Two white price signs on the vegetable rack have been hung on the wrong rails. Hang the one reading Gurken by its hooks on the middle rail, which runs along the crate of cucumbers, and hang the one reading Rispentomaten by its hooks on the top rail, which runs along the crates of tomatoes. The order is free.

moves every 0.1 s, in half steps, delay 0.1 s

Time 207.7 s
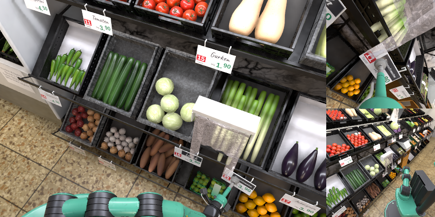C554 R576805363563528572548413491000e482726315

R490500476493514507500
R497500488495508504500
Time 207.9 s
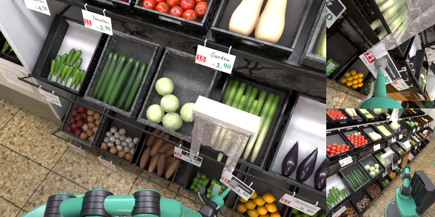C554 R574805359567533566551414491000e481720315

hold
hold
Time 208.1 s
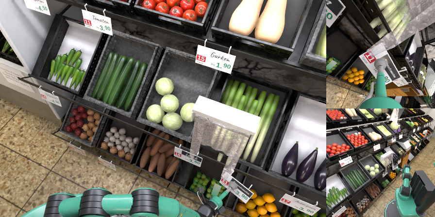C554 R573805357569535564552415491000e480717316

hold
hold
hold
